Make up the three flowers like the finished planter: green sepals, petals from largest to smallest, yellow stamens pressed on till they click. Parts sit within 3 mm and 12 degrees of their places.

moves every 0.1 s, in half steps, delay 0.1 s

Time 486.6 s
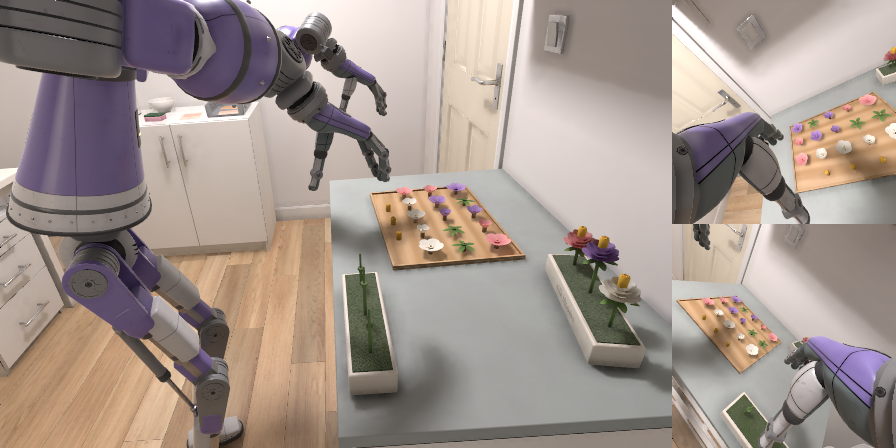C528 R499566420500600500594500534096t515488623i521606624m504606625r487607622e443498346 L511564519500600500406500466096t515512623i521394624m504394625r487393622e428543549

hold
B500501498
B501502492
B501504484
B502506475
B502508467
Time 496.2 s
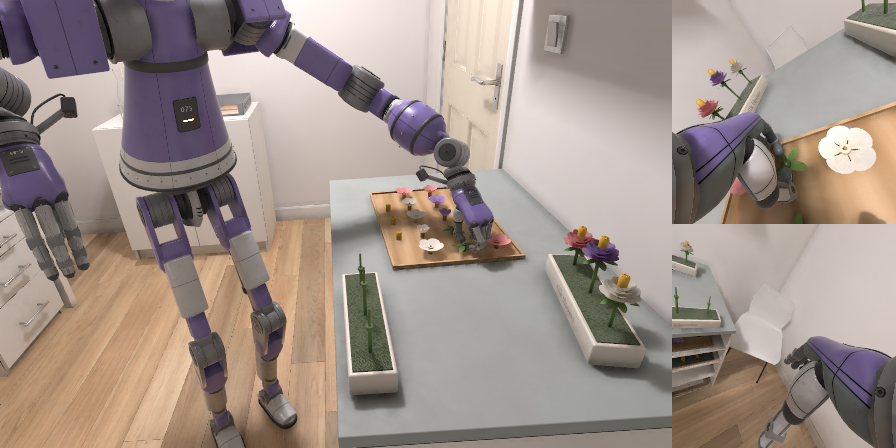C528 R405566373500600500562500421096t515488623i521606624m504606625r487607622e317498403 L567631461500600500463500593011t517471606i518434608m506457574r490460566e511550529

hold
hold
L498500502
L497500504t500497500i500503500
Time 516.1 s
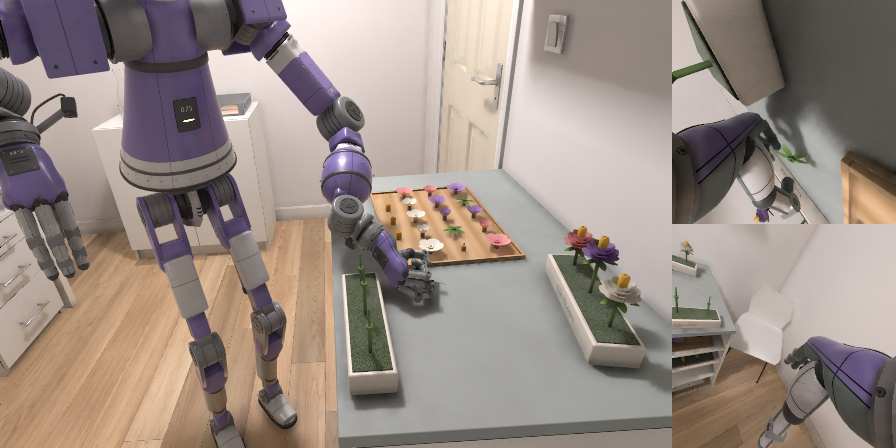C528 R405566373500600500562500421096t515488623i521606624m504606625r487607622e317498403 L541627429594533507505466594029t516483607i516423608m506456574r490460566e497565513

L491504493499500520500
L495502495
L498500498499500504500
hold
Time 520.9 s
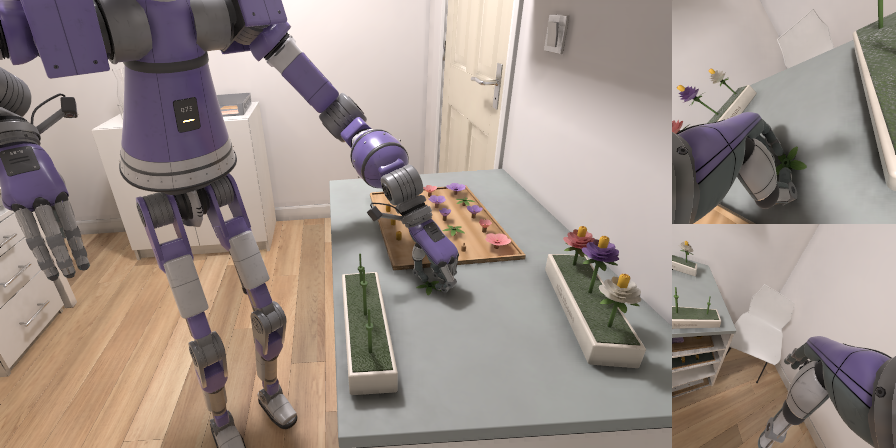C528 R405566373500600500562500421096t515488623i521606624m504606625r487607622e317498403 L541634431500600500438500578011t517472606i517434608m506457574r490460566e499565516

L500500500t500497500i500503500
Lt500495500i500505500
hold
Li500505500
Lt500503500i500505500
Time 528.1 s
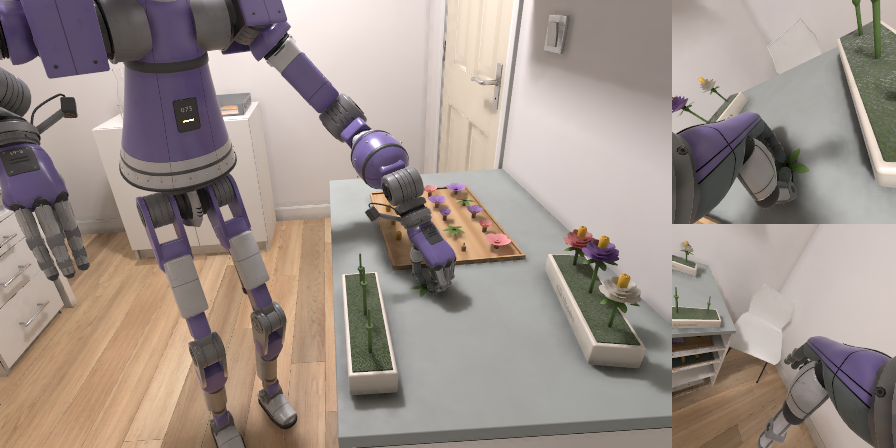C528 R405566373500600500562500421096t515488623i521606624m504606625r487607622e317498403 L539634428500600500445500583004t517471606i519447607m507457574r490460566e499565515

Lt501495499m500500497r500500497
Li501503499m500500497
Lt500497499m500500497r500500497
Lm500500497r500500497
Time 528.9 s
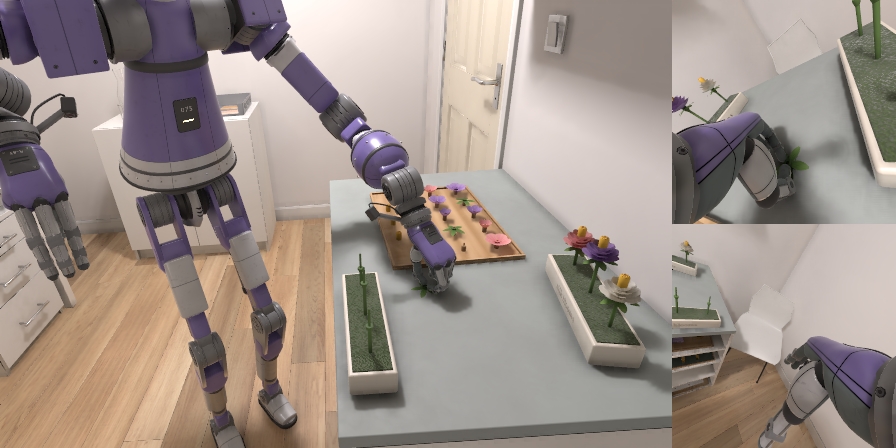C528 R405566373500600500562500421096t515488623i521606624m504606625r487607622e317498403 L539634428500600500445500583001t518467606i519446607m507456567r490460559e499565515

L500500500t500499499i500503499m500500498
Li500501500m500500501r500500501
L502500500t500501500i500499500
Lt500502500i500498500
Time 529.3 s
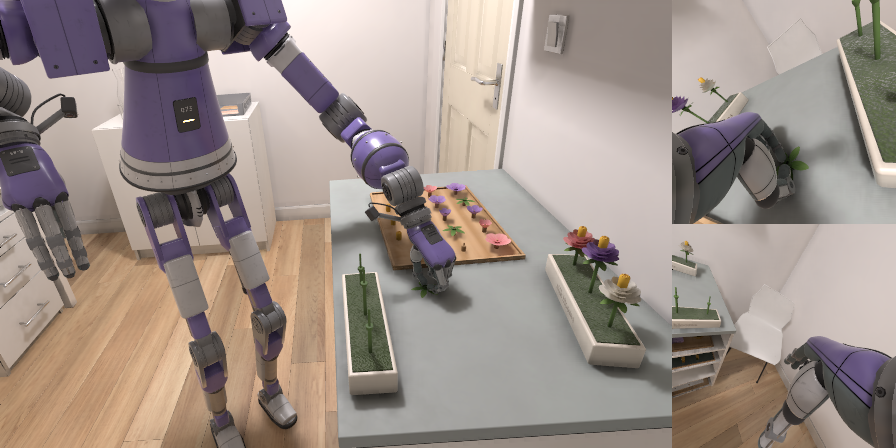C528 R405566373500600500562500421096t515488623i521606624m504606625r487607622e317498403 L539634428500600500445500583001t518467606i519446608m507456566r490459559e499565515

Lt500503501i500497500
Lt500503500i500497500
Lt500506500i499492500m500500502r500500501
Lt500504500i499491500m500500504r500501504
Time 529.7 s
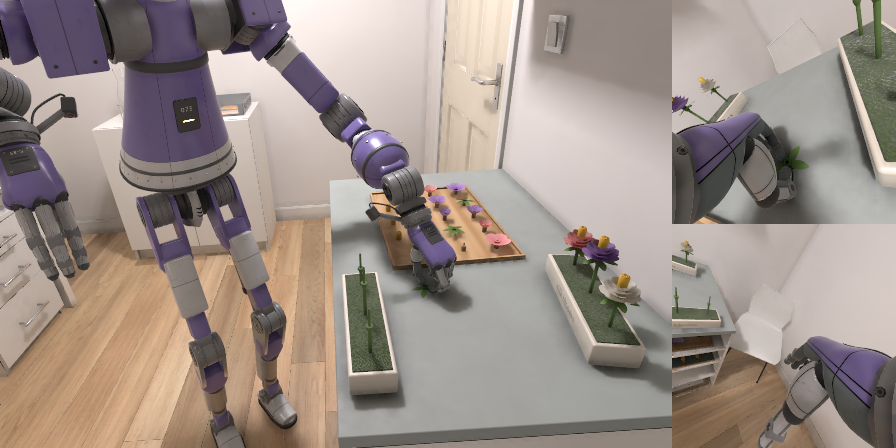C528 R405566373500600500562500421096t515488623i521606624m504606625r487607622e317498403 L539634429500600500445500583005t518470607i519443608m507456567r490459559e499564515

Lt500501500m500500505r500501505
Lt500498500m499500504r500500504
Lr500500503
L498500500m500500502
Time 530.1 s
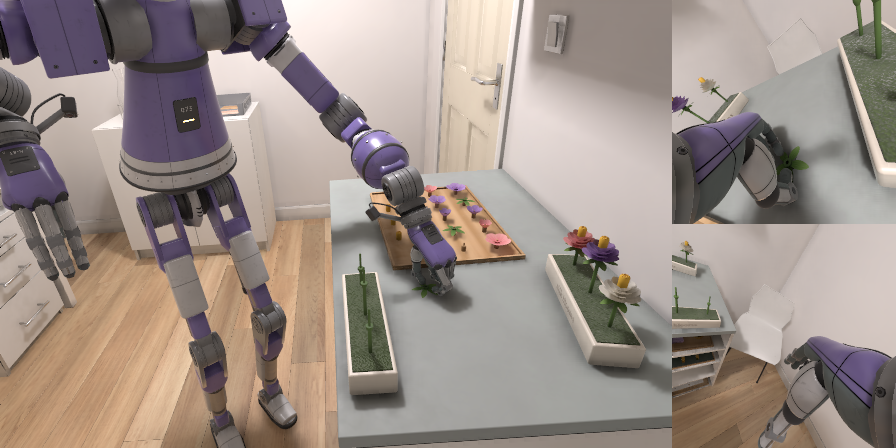C528 R405566373500600500562500421096t515488623i521606624m504606625r487607622e317498403 L539634428500600500445500583012t518472607i518434608m506457573r490460565e499564515

L494500497m500500501r500500501
L492502497
hold
hold
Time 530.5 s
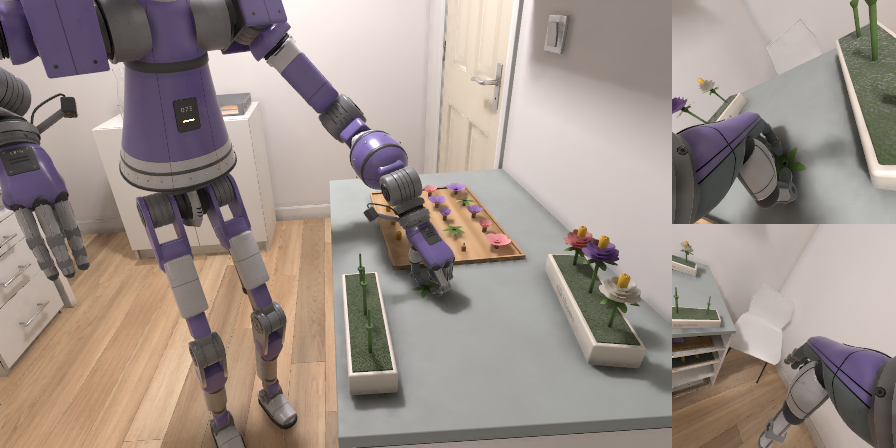C528 R405566373500600500562500421096t515488623i521606624m504606625r487607622e317498403 L538634428500600500445500583011t517472607i518434608m506457574r490460566e498565515

L500500500
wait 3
Lt500497500i500503500
Lt500495500i500505500
hold
Li500505500
Li501505500
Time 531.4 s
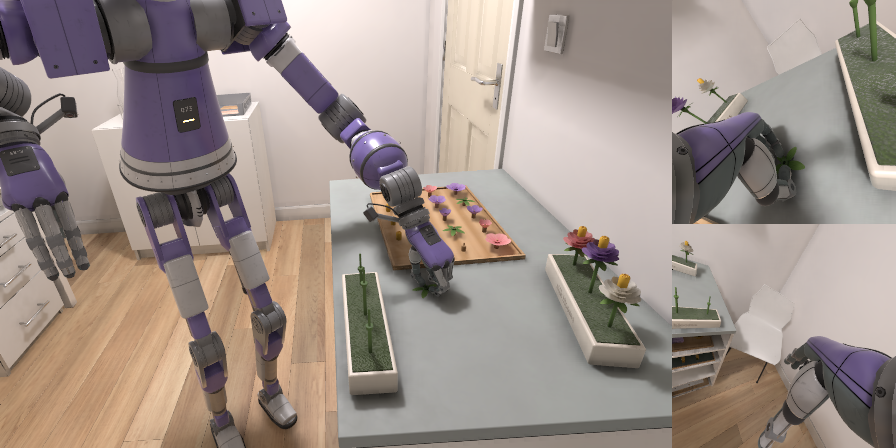C528 R405566373500600500562500421096t515488623i521606624m504606625r487607622e317498403 L538634428500600500445500583005t518468607i518438608m506457574r490460566e498565515

Lt500499500i501505500
Lt500498500i501505500
Lt500501500i499500500
Lt500499498i500502498m500500499r500500499
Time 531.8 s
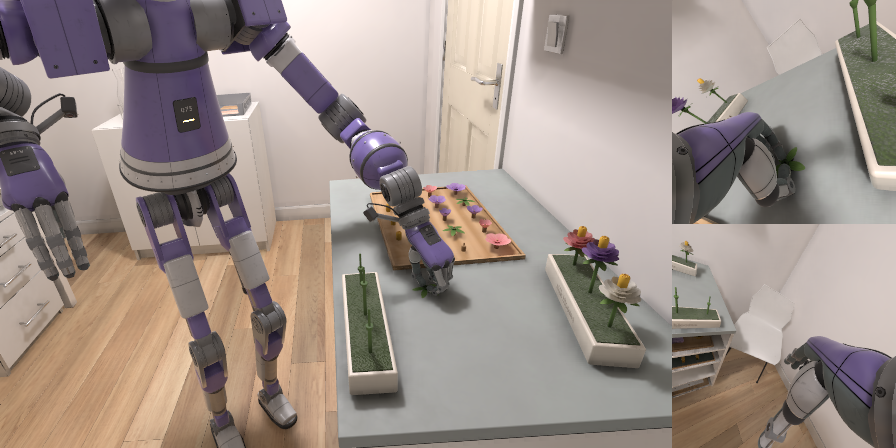C528 R405566373500600500562500421096t515488623i521606624m504606625r487607622e317498403 L538634428500600500445500583002t517466607i519443608m506457574r490460566e498565515

Lt500497498i500503498m500500497r500500497
hold
L500494500m500500497r500500497
L500488500t500499500i500502500m500500497r500500497
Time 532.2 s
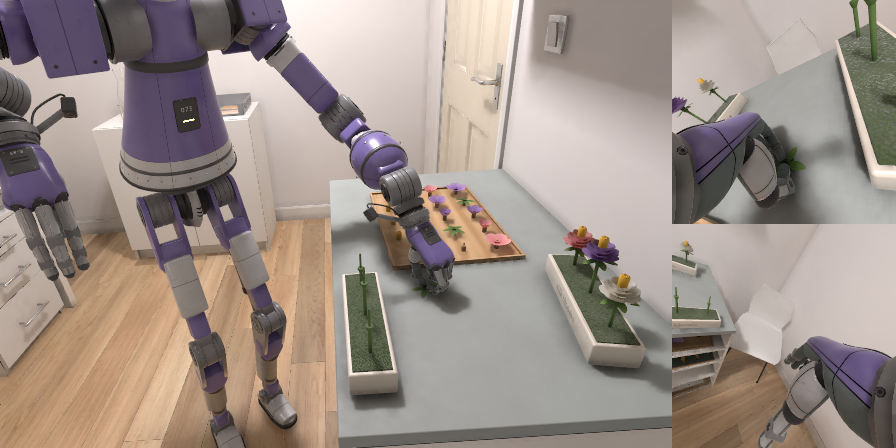C528 R405566373500600500562500421096t515488623i521606624m504606625r487607622e317498403 L538634428500600500445500583001t517466606i519444607m506457571r490460563e498565515

L500484500t500498500m500500497r500499498
L500482500
L500488500t501497499i501502499r500499499
hold
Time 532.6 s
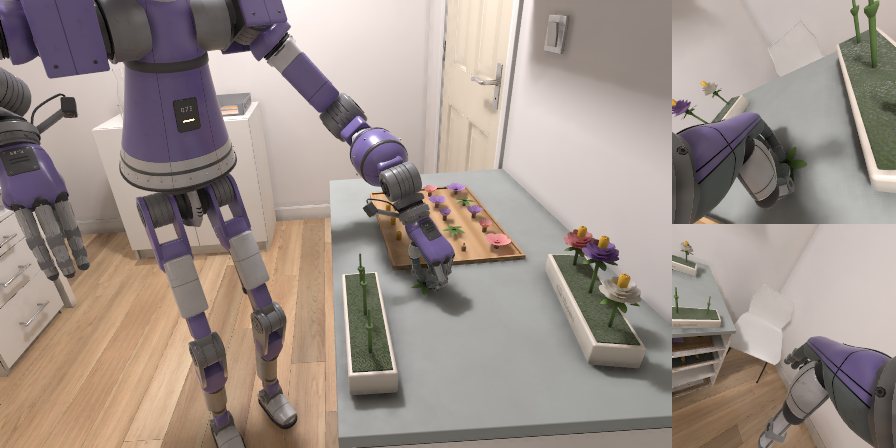C528 R405566373500600500562500421096t515488623i521606624m504606625r487607622e317498403 L538631428500600500445500583000t517465606i519444608m506457568r490459561e499564516

hold
hold
L494498489
L485498476
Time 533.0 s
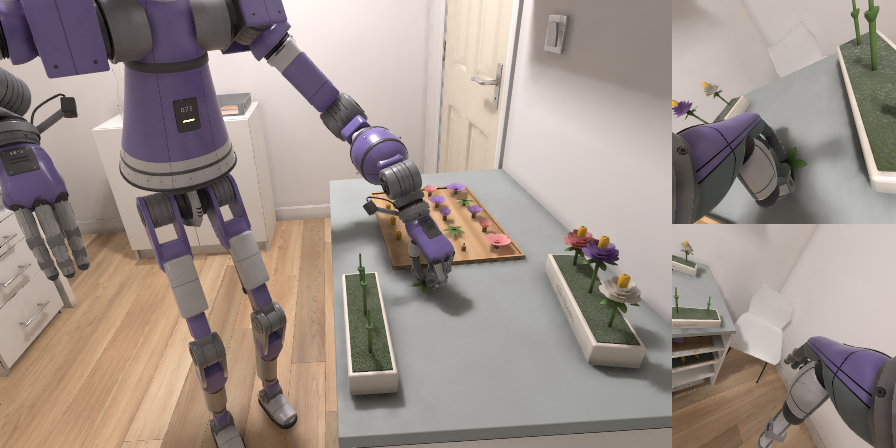C528 R405566373500600500562500421096t515488623i521606624m504606625r487607622e317498403 L538631428500600500445500583000t518465606i519444608m506457568r490459560e499564516

L481498467
L479498465
L481496467
L484498473
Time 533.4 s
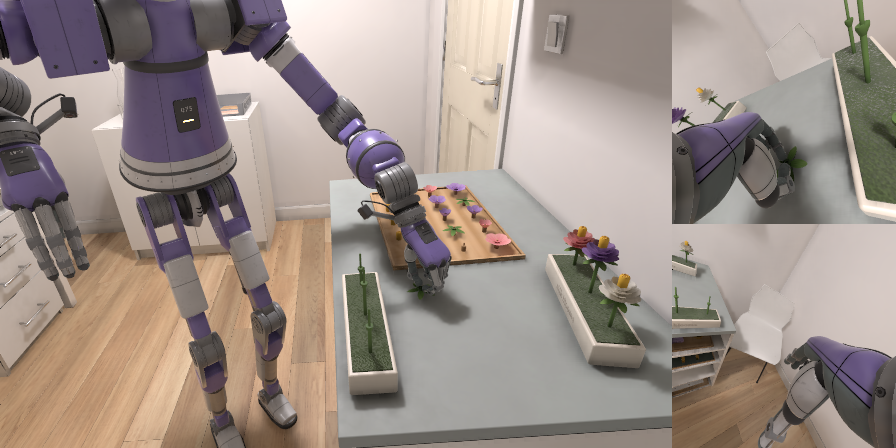C528 R405566373500600500562500421096t515488623i521606624m504606625r487607622e317498403 L534630422500600500445500583000t518465606i519444608m506457568r490459560e497565512

L490500486
L495500495
hold
L500500500
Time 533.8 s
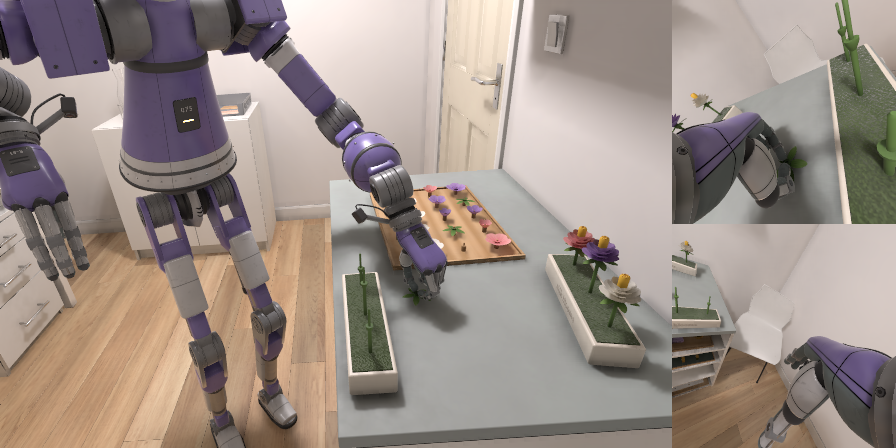C528 R405566373500600500562500421096t515488623i521606624m504606625r487607622e317498403 L532630418500600500445500583000t518465606i519444608m506457568r490459560e496566509

hold
hold
L500482500
L498460498
L495432491500498500500
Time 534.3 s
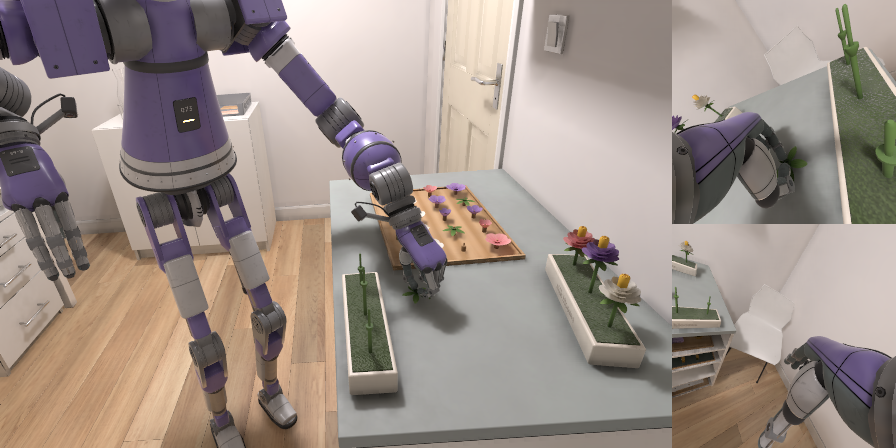C528 R405566373500600500562500421096t515488623i521606624m504606625r487607622e317498403 L532627418500600500445500583000t518465606i519444608m506457568r490459560e497566509

L490412482
L481408467500494500500
L467418449500492500500
L456436431500488498500i500503498
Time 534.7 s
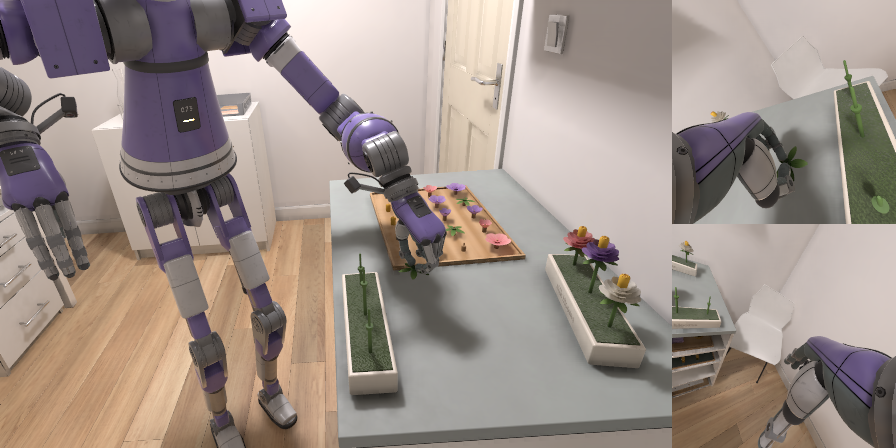C528 R405566373500600500562500421096t515488623i521606624m504606625r487607622e317498403 L529610413500600500442500582000t518465606i519444608m506457568r490459560e499564508

L450450418500486498500
L445466411500486498500i500503499e471488407
L445478411501486496500e467484408
L443482409501486496500
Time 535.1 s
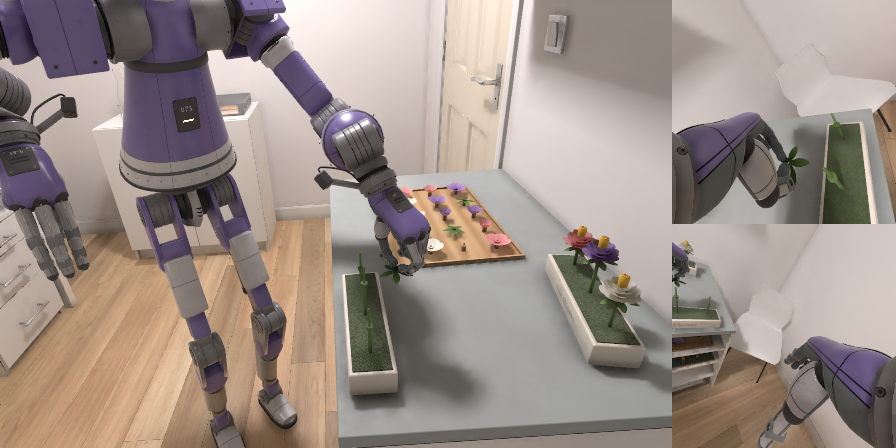C528 R405566373500600500562500421096t515488623i521606624m504606625r487607622e317498403 L518600396502600500435501576000t518465606i519445608m506457568r490459560e495562492

L445486411500486498500
L454490426500488498500
L466500446500490498500
L479506466
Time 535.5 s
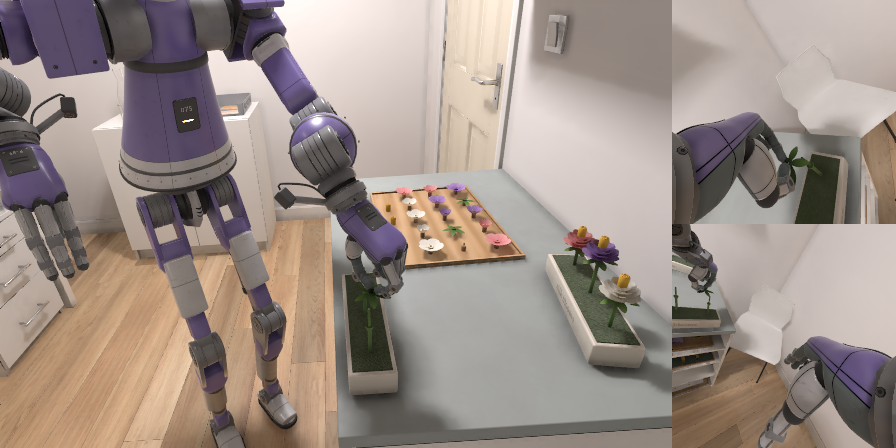C528 R405566373500600500562500421096t515488623i521606624m504606625r487607622e317498403 L507598379503600501428502569000t518465606i519445608m506457568r490459560e485557473

L490508484
L497506495
hold
L500502500
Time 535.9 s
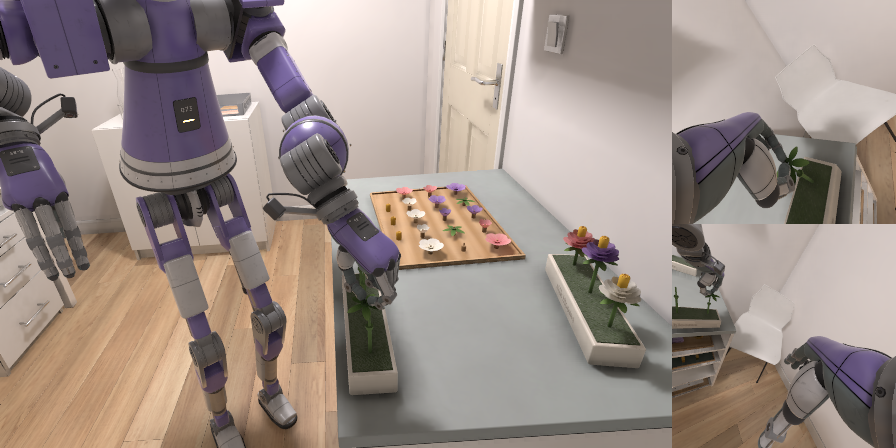C528 R405566373500600500562500421096t515488623i521606624m504606625r487607622e317498403 L505599376504600501427502568000t518465606i519445608m506457568r490459560e482555468

hold
L502500500500498500500
hold
hold
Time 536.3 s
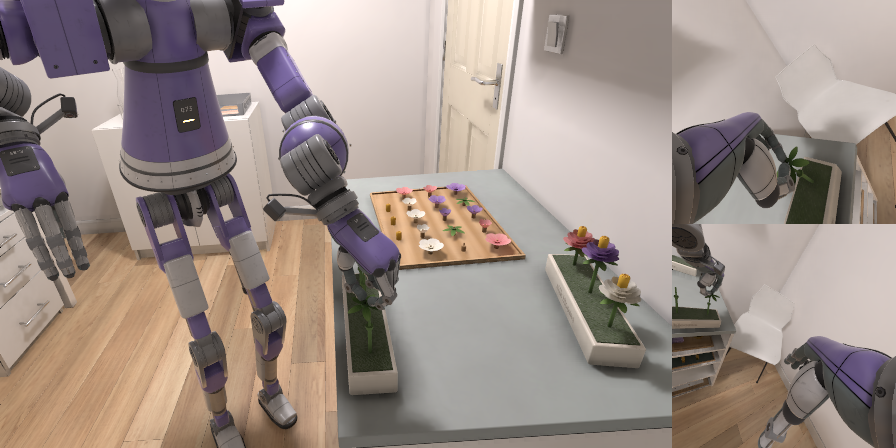C528 R405566373500600500562500421096t515488623i521606624m504606625r487607622e317498403 L505599376504600501426502568000t518465606i519445608m506457568r490459560e482555468

hold
L506504503
L509506505
hold
hold
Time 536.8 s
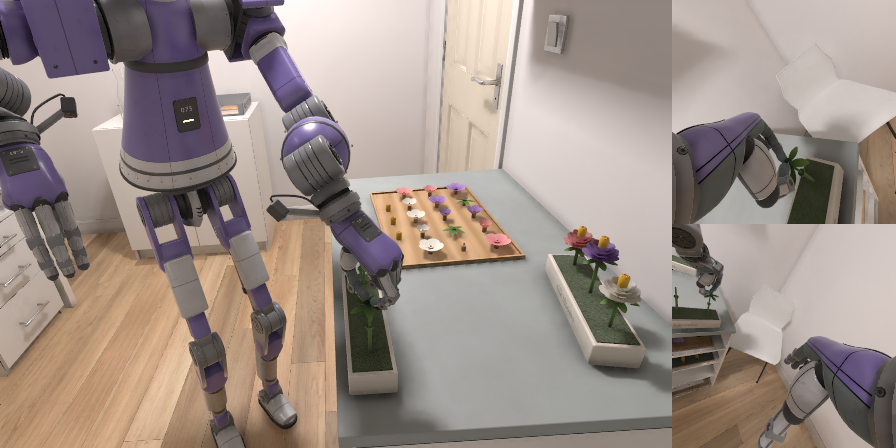C528 R405566373500600500562500421096t515488623i521606624m504606625r487607622e317498403 L507600376504600501426502567000t518465606i519445608m506457568r490459560e482555468

L502500500
hold
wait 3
L498502500
L498504500
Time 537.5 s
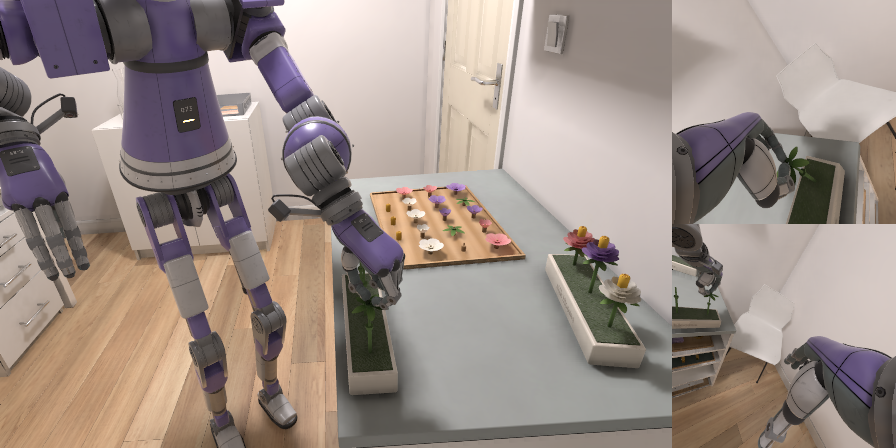C528 R405566373500600500562500421096t515488623i521606624m504606625r487607622e317498403 L507600376504600501426502567000t518465606i519445608m506457568r490459560e482555468

L498508500
L500510500
L500512500
L500512500
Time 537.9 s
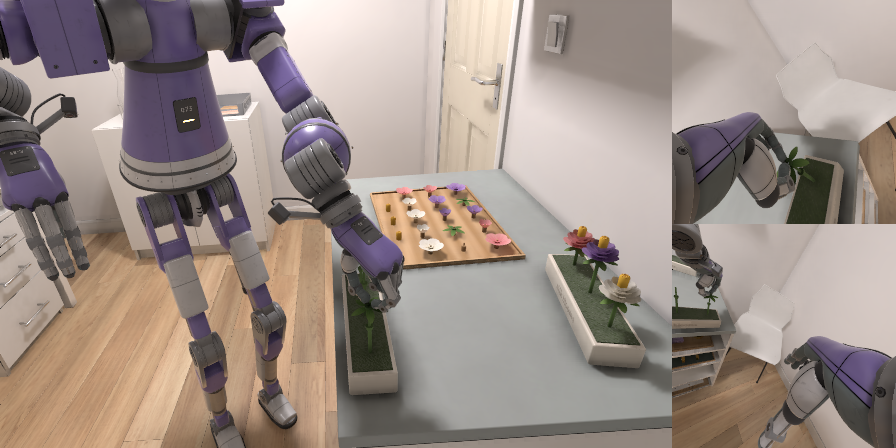C528 R405566373500600500562500421096t515488623i521606624m504606625r487607622e317498403 L507601376504600501426502567000t518465606i519445608m506457568r490459560e482556468

L500512500
L500512500
L500512500
L500512500
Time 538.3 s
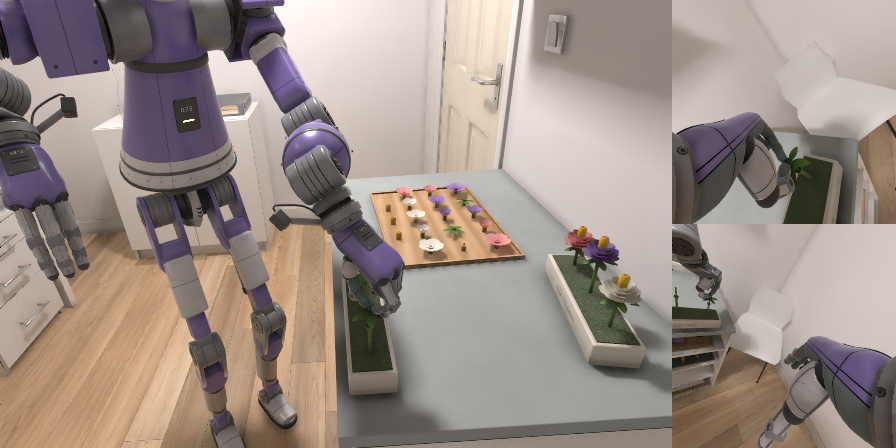C528 R405566373500600500562500421096t515488623i521606624m504606625r487607622e317498403 L507604376504600501426502567000t518465606i519445608m506457568r490459560e481556468

L500512500
L500512500
L500510500
L500510500
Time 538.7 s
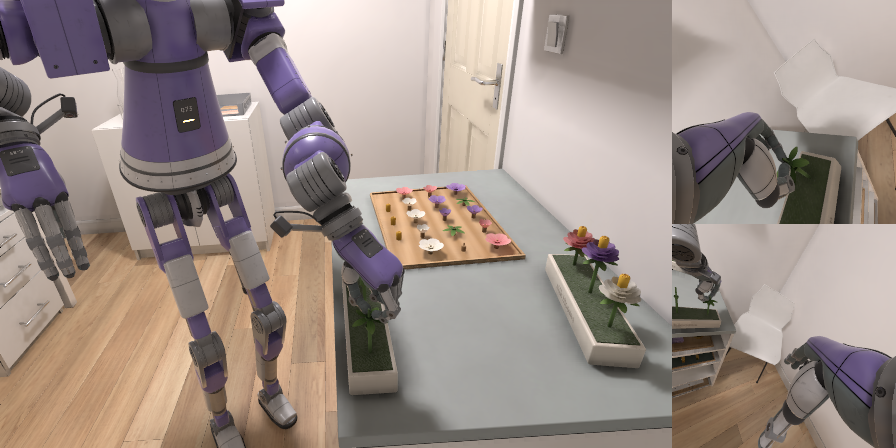C528 R405566373500600500562500421096t515488623i521606624m504606625r487607622e317498403 L507607376504600501426502567000t518465606i519445608m506457568r490459560e481556468

L500512500
L500512500
L500510500
hold
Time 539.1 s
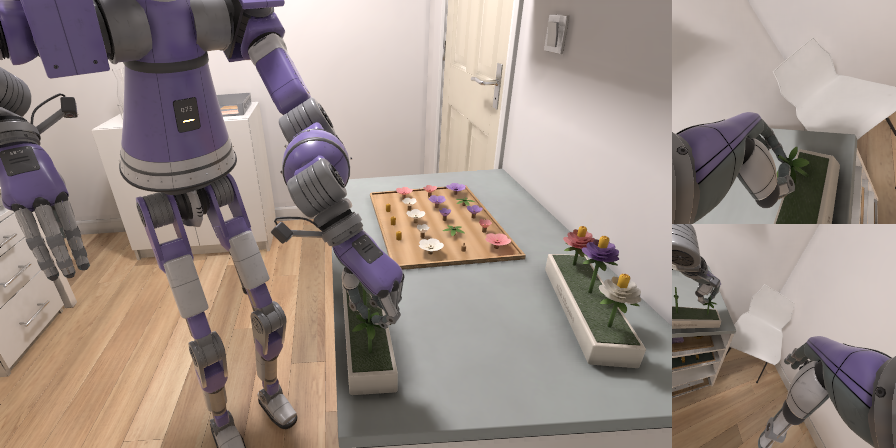C528 R405566373500600500562500421096t515488623i521606624m504606625r487607622e317498403 L507609376504600501426502567000t518465606i519445608m506457568r490459560e480556468

hold
hold
Lt500499500i500502499
Lt499500500i500501500
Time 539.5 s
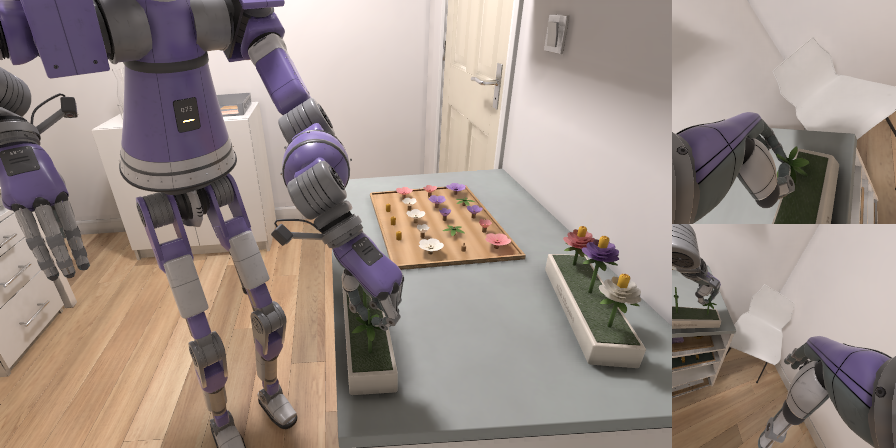C528 R405566373500600500562500421096t515488623i521606624m504606625r487607622e317498403 L507610376504600501426502567000t518465606i519445608m506457568r490459560e480557468

Lt500501500i500499500
Lt500502500i500498500
Lt500504500i499495500m500500501r500500501
Lt500508500i499490500m500500502r500501503
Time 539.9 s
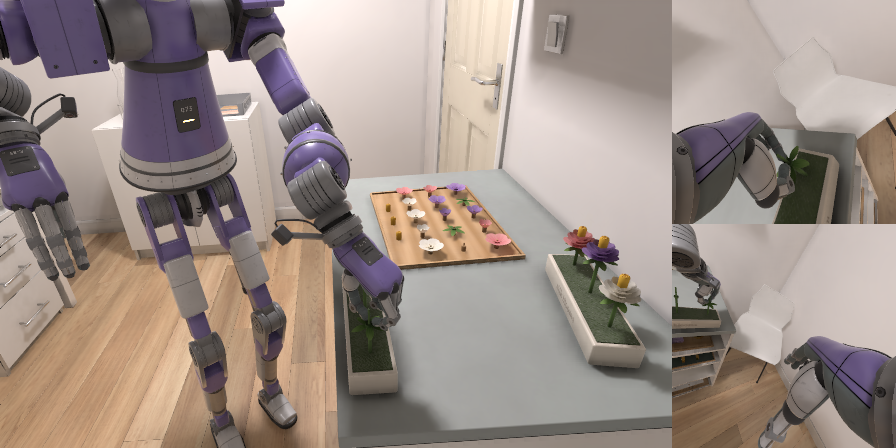C528 R405566373500600500562500421096t515488623i521606624m504606625r487607622e317498403 L507610376504600501426502567001t518466606i519444608m506457568r490459560e480557468

Lt500505500m500501503r500501504
Lm500501503r500501504
Lm500500504r500500503
Lm500499503
